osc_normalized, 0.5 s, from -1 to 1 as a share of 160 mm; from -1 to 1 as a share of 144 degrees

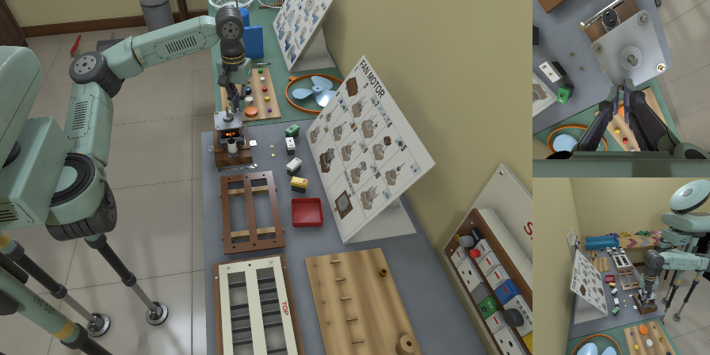R 581 383 130, 0 0 -100, -88 47 0, 7. Base. Camera 571 -477 770, 6 66 -75, 99 -14 -4

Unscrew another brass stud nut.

[-0.027, 0.005, 0.000, 0.000, 0.001, 0.262, 1.00, 0.000, 0.000, 0.000]
